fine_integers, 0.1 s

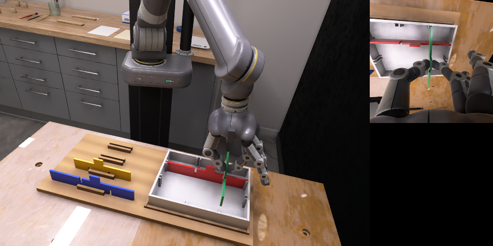R 631 255 988, 7 10 -99, 24 96 11, 0, tips 0 -14 175, 30 94 177, 0 7 177, -30 95 177. Camera 1107 81 1455, -81 8 -58, 3 100 9
63053,25522,98756,3825,30536,1639,0,0,-1388,17462,3034,9430,17667,0,731,17715,-3034,9498,17660

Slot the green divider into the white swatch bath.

63039,25413,98448,3871,30489,1691,0,0,1034,16195,3034,9419,17675,0,-3038,15198,-3034,9508,17614
